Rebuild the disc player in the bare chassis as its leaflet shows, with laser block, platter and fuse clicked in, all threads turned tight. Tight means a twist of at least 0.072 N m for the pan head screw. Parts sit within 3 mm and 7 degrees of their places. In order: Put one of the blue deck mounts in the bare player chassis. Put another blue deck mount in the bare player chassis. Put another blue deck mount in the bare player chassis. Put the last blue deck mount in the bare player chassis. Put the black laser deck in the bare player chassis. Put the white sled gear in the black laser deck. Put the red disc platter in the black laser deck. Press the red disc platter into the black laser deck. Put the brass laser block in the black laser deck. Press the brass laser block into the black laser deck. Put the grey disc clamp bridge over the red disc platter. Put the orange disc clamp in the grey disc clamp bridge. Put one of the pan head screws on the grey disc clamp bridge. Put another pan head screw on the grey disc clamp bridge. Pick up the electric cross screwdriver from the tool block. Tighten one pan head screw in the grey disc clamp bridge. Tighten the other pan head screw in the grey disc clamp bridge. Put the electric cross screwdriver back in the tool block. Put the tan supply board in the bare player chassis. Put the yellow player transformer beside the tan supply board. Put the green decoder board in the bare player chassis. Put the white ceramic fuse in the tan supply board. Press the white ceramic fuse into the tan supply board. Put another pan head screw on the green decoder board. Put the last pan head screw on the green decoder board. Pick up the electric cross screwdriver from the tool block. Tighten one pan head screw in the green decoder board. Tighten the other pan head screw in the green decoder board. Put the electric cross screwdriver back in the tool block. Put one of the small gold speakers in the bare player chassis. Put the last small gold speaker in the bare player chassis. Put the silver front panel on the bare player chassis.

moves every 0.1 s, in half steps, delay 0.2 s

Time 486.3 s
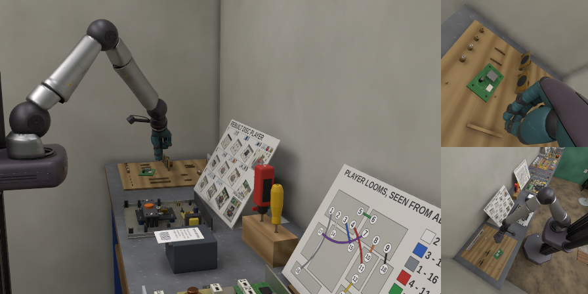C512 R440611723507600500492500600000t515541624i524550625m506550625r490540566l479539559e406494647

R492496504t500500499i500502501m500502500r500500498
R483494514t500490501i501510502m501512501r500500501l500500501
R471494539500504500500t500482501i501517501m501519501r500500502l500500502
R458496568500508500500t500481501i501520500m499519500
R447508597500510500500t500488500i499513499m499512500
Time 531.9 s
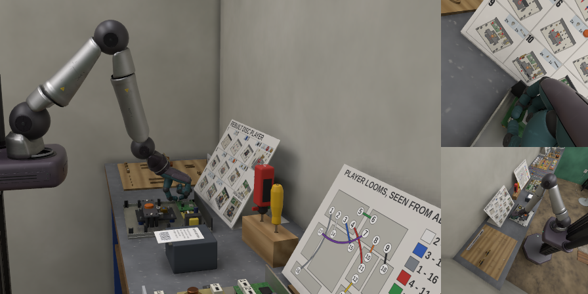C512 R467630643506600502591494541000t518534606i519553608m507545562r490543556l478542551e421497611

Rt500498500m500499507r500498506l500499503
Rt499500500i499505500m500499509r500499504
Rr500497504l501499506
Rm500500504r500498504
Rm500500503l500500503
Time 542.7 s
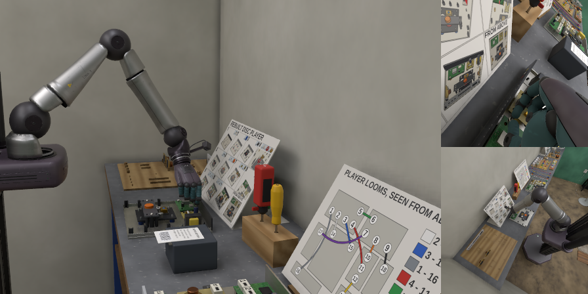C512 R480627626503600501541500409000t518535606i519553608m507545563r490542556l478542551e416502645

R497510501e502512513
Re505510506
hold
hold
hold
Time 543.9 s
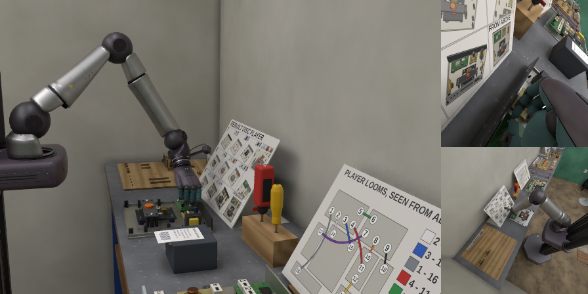C512 R479631626502600499541499409000t518535606i519553608m507545563r490542556l478542551e418505647

hold
Rt501503498i501497498
Rt501500500i500501500
Rt501498500i500502500r500499500
Rt500495500i499505500
Rt500493500i498510500m500499503r500499502l500499501
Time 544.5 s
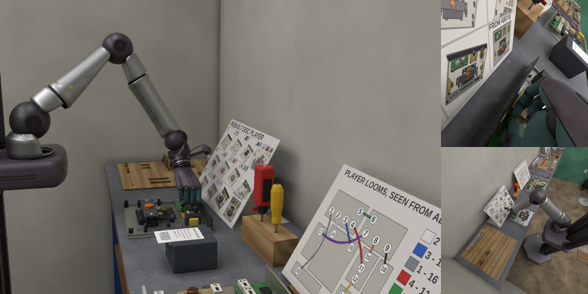C512 R479631626501600499541499409000t517534606i519554607m507545563r490543556l478542551e418505647

Rt500492501i499508500m500499506r500499504l501497503
Rt500492502l501498505
Ri499503501m499500506r500499506
Rt500492502i499504501m499500506l500500502
Rt500492502r500499504l500500502
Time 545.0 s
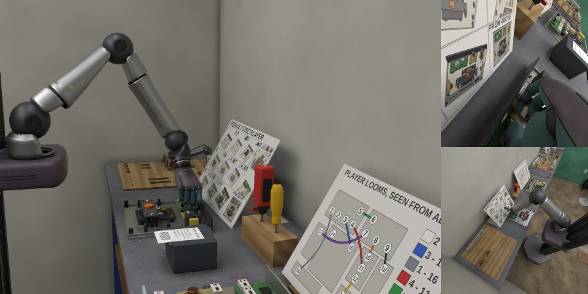C512 R480631626501600499541499409007t517531605i518561607m507544569r490541561l479539555e418505646

R495490503t501491502r500500502
R495472503t501490502i499504501m500500501r500500502l500500502
R497440501i499503502
R502406494t501497501i500501501l500500502e462442467
R523396467t500507499i500498500e467442452
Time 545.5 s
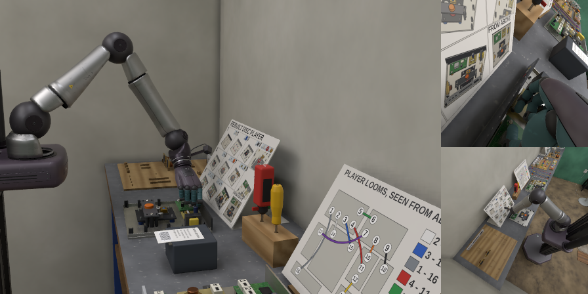C512 R480628626501600500541499409016t518524607i517565608m506544574r490540565l478539558e416502645

R551410430t499508498e489462440
R575440402t499506498i500498499e518488436
R583466390t500503499l501500500e536508438
R575484400e541516448
R559494420e535518461
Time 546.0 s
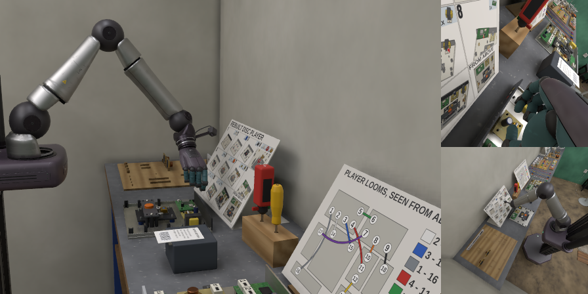C512 R488612616501600499541499409009t517530606i518564608m506544574r490540566l478539559e415495634

R538498447t500500501
R520500471
hold
R501498496
hold
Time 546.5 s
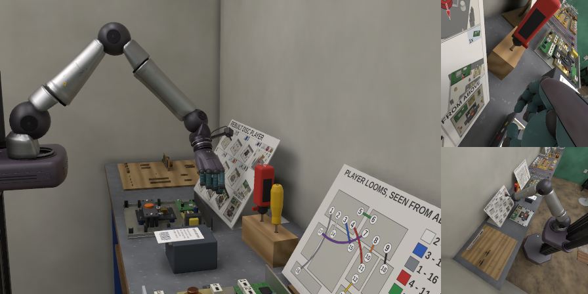C512 R498611603501600500541499409008t517531607i518564608m506544574r490540566l479539559e420498628

hold
hold
hold
hold
R497500501
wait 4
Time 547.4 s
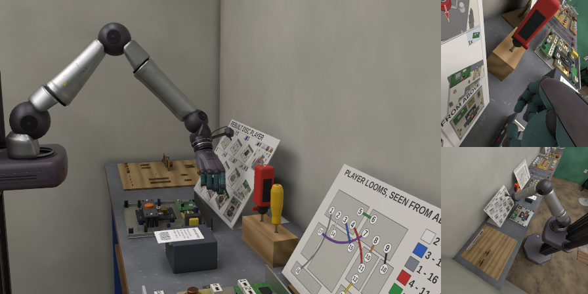C512 R498611603501600499541499409008t517531607i518564608m506544574r490540566l479539559e420498628

Rt500499501i500501502m500500501
Rt501493508i499509511m500500511
Rt501479517i499523517m499514535
Rt500466515i502534512m499537546
Rt498469508i505528504m499557536
Rt498480500i505514500m501541516
Rt498491498i505505499m501525501
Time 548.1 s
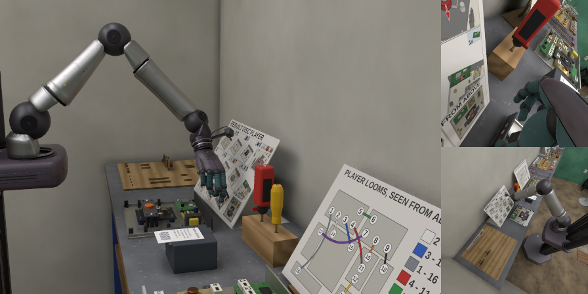C512 R498611603501600499541499409077t517497625i519599625m505579623r490540566l479539559e420498628

Rt498496499i503502500m501511499
Rm501507499
Ri500502500
hold
hold
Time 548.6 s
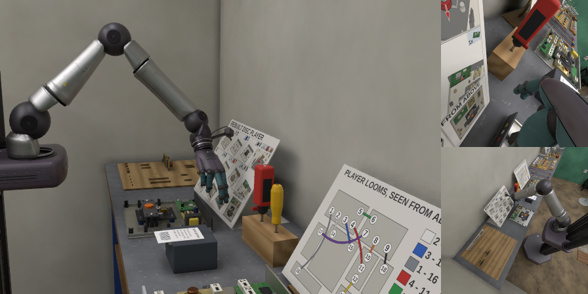C512 R498611603501600499541499409096t515488623i524606624m506606625r490540566l479539559e420498628

R490494486500492500500t500511501i500489501m500487500
R479488473500482500500i500488500
R462482448500464500500t500514501i500489500m500488500
R447480427500446500500t500512500i500490500m500488500
R436480411500428500500t500502500i500499500m500498500
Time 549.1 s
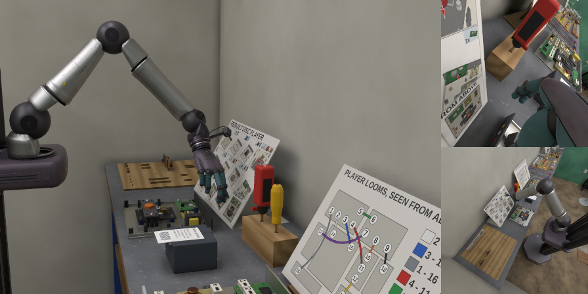C512 R495610600501600499549499413077t515500624i523592625m506593625r490540566l479539559e417495626

R431480405502418501500t500506500i500496500m500497500r500500499l500500499
R434482404501412503500i500496500m500496500r500500501l500500501
R440482404501410503500t500504500r500500501l500500501
R450480407500408500500t500500499i501500500m500499500e467478398
R459478410500406500500t500501500i500499500m500499500e477488400
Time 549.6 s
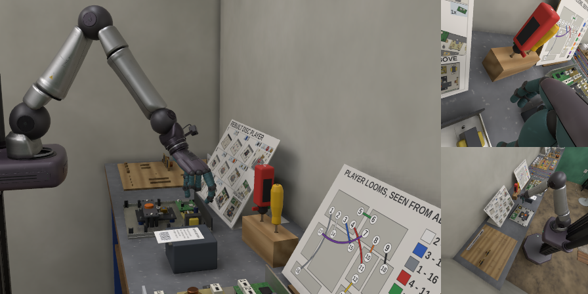C512 R482606579500600500590500457060t515509625i523584626m506584625r490540566l479539560e407485612

R473474420502408501500t500503500i500498500m500498500r500500499l500500499e490500419
R485470428502414501500t500501500i500498500m500499500
R503462436501420503500
R522448444500428500500
R552426455499444502500
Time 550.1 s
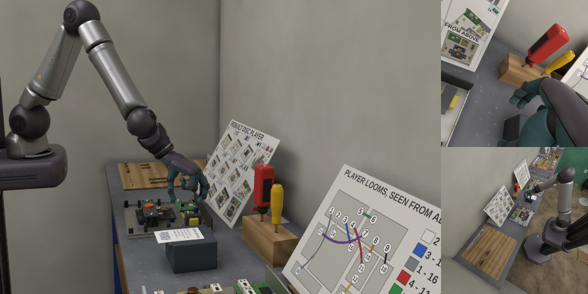C512 R479601565500600500599500512058t515510624i524583626m506583625r490540566l479539559e405485596

R579404468500464500500
R601388485
R613380500500492500500
R618380512
R622380519e547534517
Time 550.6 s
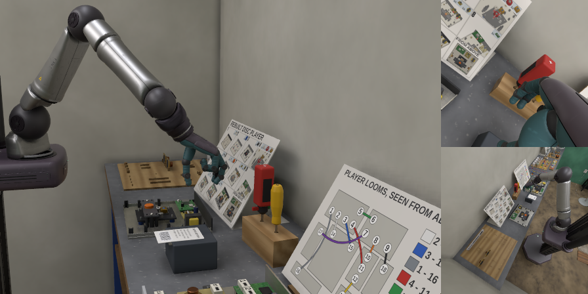C512 R494582559500600500593500537058t515510624i524583626m506583625r490540566l479539559e410489594

R622388526e557546513
R621400529
R610432530
R596468528
R573516521
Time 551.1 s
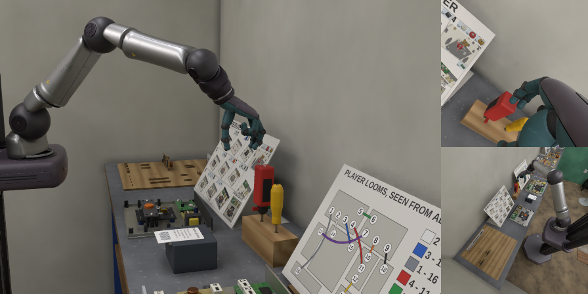C512 R521560564499600500593501538058t515510624i524583626m506583625r490540566l479539559e421498596

R550556516
R527572508
R511568504
R504544501
R499522502
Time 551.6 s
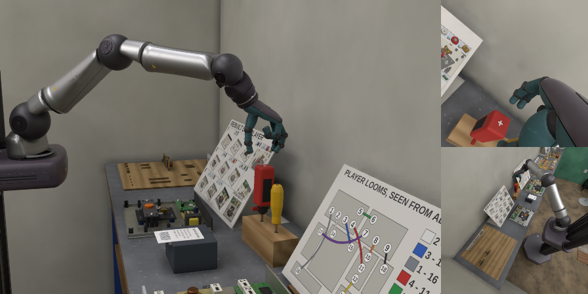C512 R530571566499600500593501538058t515510624i524583626m506583625r490540566l479539559e429507594

hold
hold
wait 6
R500510500500498500500
R502524501
R502538501
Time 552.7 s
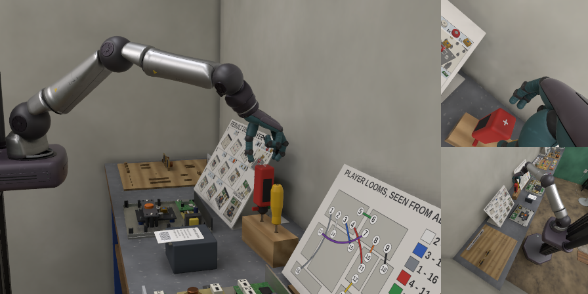C512 R530573566500600500593500538058t515510624i524583626m506583625r490540566l479539559e429508594

R502544501500498500500
R497552501
R497556501
R497550501
R497542501
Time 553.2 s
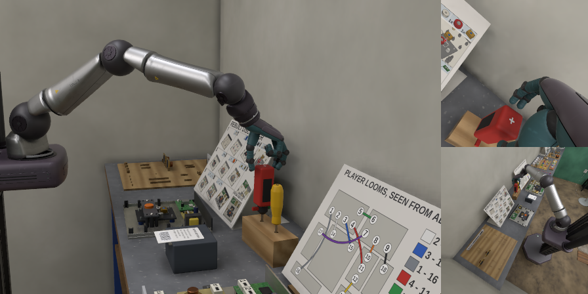C512 R531581566499600500592500539058t515510624i524583626m506583625r490540566l479539559e431511593

hold
R497512501
hold
Rr500500501
hold
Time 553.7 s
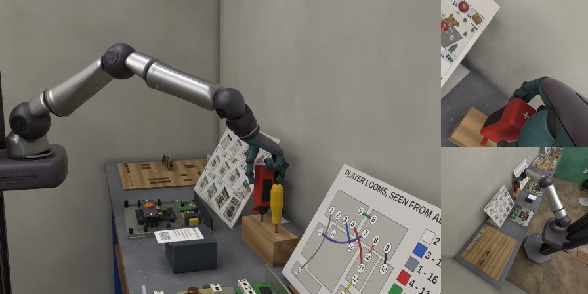C512 R531588566500600500592500539058t515510624i524583626m506583625r490540566l479539559e432513592

hold
Rt500505500i500495500m500495500
hold
Rt500505500i500495500m500495500
Rt500504500i500495500m500495500
Rt500504500i500494500m500495500
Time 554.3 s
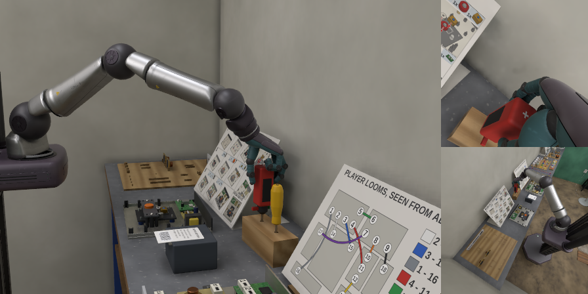C512 R531588566500600500592500539049t515515624i524578626m506578625r490540566l479539559e432513592

Rt500504500i500494500m500495500
Rt500504500i500494500m500495500
Rt500499500i500499500m500495500
Rt500501500i500498500m500499500
Rt501514498i499493498m500496498r500500498l500500499
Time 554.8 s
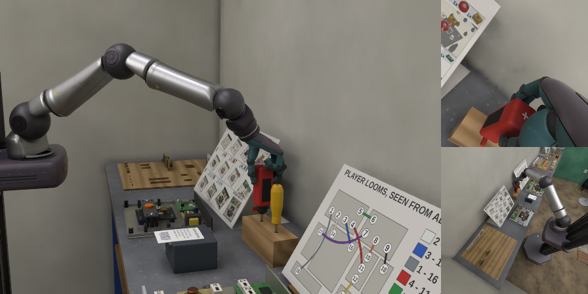C512 R531588566500600500592500539040t515516624i524572626m506571626r490540566l479539559e432513592

Rt502527493i498487496m500491496r500500497l501500497
Rt503534490i498483495m499486495
Rm499486495r500500497l501501497
Ri498482495m499485495r500500497
Rt503532490r500500497l500500498
Rr500500497l500500498
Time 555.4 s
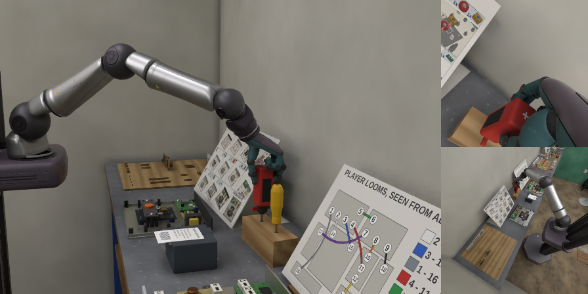C512 R531588566500600500592500539036t515520624i524571625m506571625r491540562l479540555e432513592

hold
Rr499501497l500501498
R498494499
R498474499e500496508
R498446499r500501499l500501499
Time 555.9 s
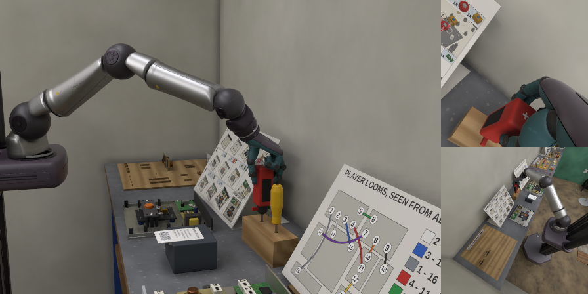C512 R531588566499600500592501539036t515520624i523571625m506571625r490541558l479541552e432513592

R497416501
R495400503
R492404506500502500500t502532490r500501499
R486412512500504500500
R464422535500508500500
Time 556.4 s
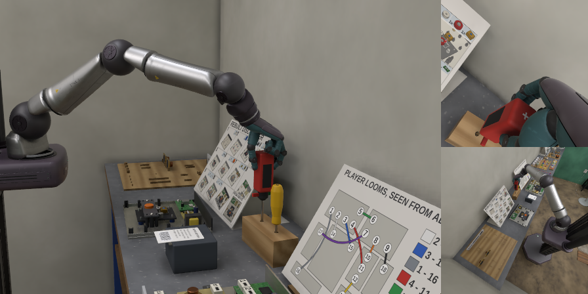C512 R531572566500600500592500539036t515520624i523571625m506571625r490542557l478542551e430509594

R439424561500512500500
R411432590500516500500
R395442610500518500500e390392596
R385460621500518500500e381402593
R383474627500516500500e374416582
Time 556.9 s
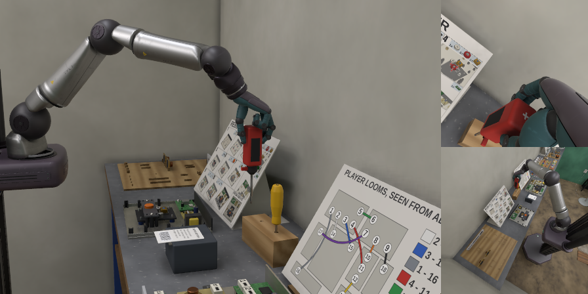C512 R519560579500600500595500531036t514520624i523571625m506571625r490542556l478542551e416492605

R383486627499514502500e372428567
R384496629499514502500
R386506630499514502500
R387514632500512500500
R390522631500512500500
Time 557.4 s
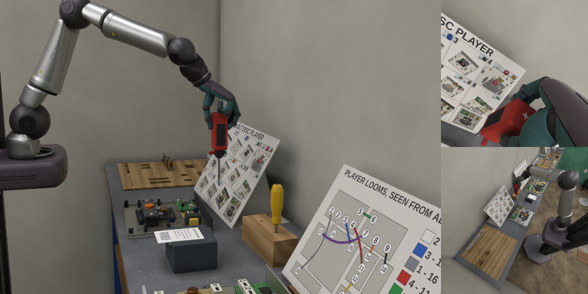C512 R496558605500600500598500520036t514520624i523571625m506571625r490542556l478542551e390477619

R390530629500510500500
R395542628499510502500
R400554624499510502500
R413566611
R430574591502506501500
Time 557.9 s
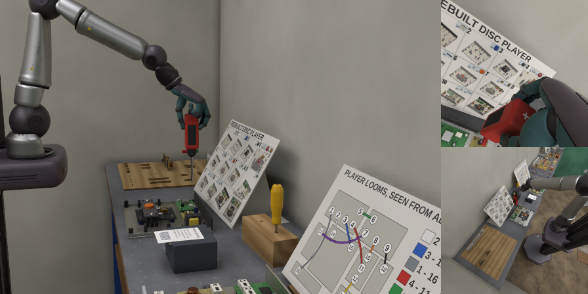C512 R475565631500600499599500512036t514520624i523571625m506571625r490542556l478542551e370472621

R452570558
R471560531
R488538511
hold
hold
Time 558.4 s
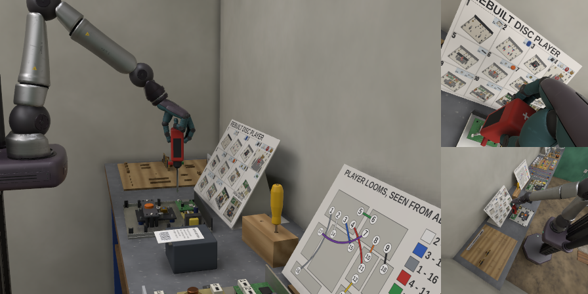C512 R465578644500600500600500510036t514520624i523571625m506571625r490542556l478542551e370473627

R497500497
hold
hold
R502502492
R505508489500498500500
R505508489
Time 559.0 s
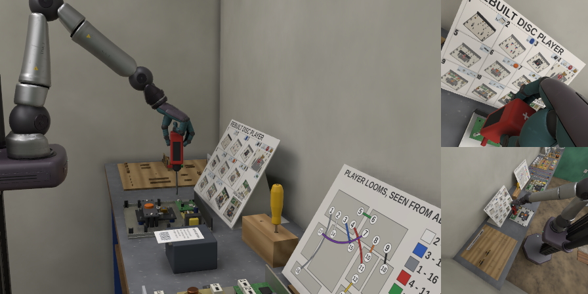C512 R465580644500600500599500510036t514520624i523571625m506571625r490542556l478542551e370473627

hold
hold
hold
hold
hold
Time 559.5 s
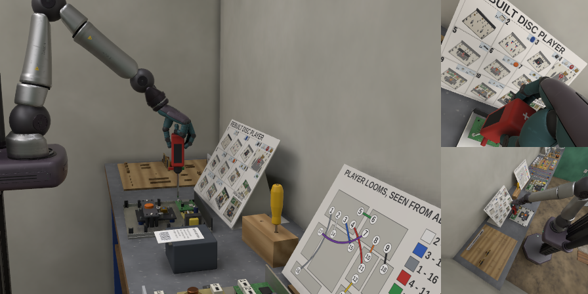C512 R466581643499600500599501511036t514520624i523571625m506571625r490542556l478542551e372473627

hold
R499496496
R499498496
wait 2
R499496497
R499496497
hold
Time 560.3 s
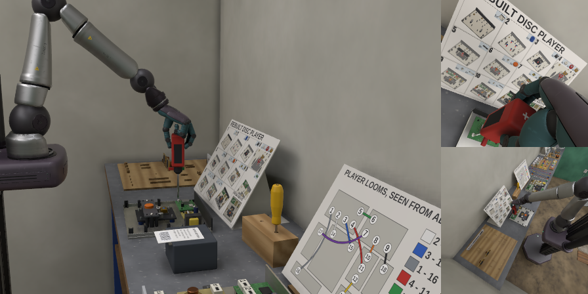C512 R467581643499600500599500511036t514520624i523571625m506571625r490542556l478542551e372473627

R499498497
R499502497
R499508497
R499514497
R499516497
R499516497503502499500
R498516499
hold
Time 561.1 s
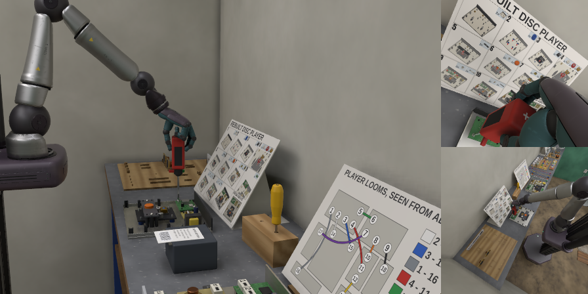C512 R467583643500600501599500510036t514520624i523571625m506571625r490542556l478542551e374473627

Rt504533490r500501499
hold
hold
hold
hold
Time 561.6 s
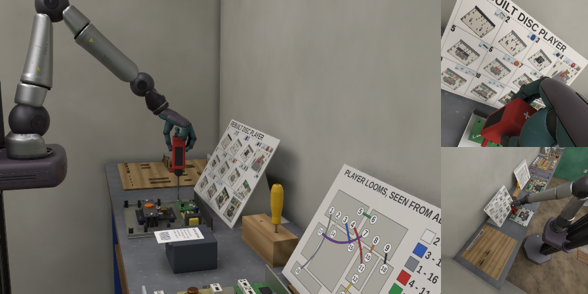C512 R467584643501600501600499510036t514520624i523571625m506571625r490543556l478542551e375474627

hold
hold
Rt506533490
hold
hold
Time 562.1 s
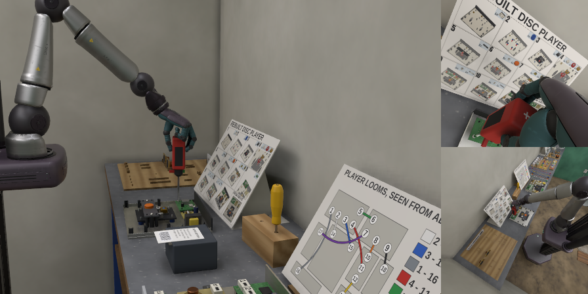C512 R467584643500600501599499510036t514520624i523571625m506571625r490543556l478542551e375474627

hold
hold
hold
hold
hold
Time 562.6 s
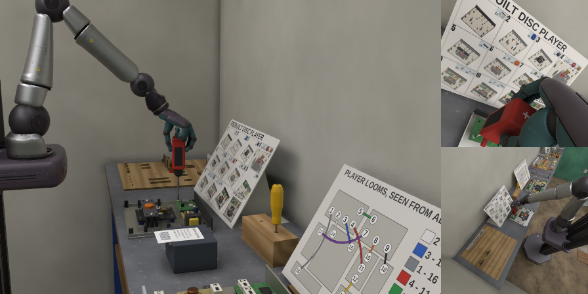C512 R467584643500600501599500510036t515520624i523571625m506571625r490543556l478542551e375474628

hold
hold
hold
hold
hold
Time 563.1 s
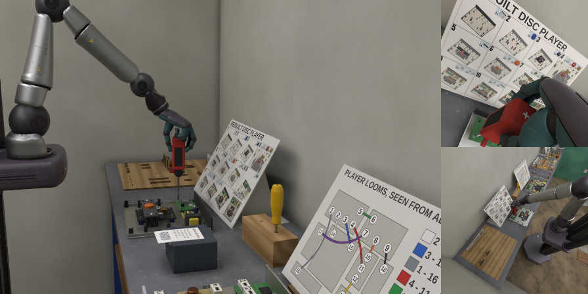C512 R467584643500600501599500510036t515520624i523571625m506571625r490543556l478542551e375474628

hold
hold
Rt503533490i499483496
hold
hold
